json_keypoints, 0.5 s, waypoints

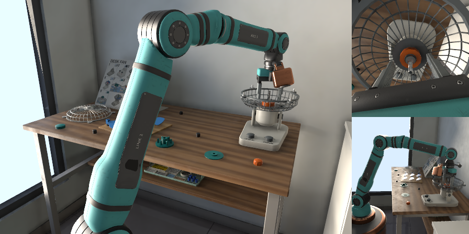R 638 -527 164, 0 0 -100, 4 -100 0, 73. Base. Camera -497 -293 441, 94 14 -32, 14 -99 0
{"arm": {"points": [637.8, -526.7, 284.3, 636.2, -480.1, 164.4, 640.0, -573.1, 164.3]}, "base": [0.0, 0.0, 0.000]}

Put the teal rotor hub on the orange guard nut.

{"arm": {"points": [619.9, -485.1, 361.3, 618.3, -438.5, 241.4, 622.1, -531.5, 241.3]}, "base": [0.2, 0.1, 0.000]}
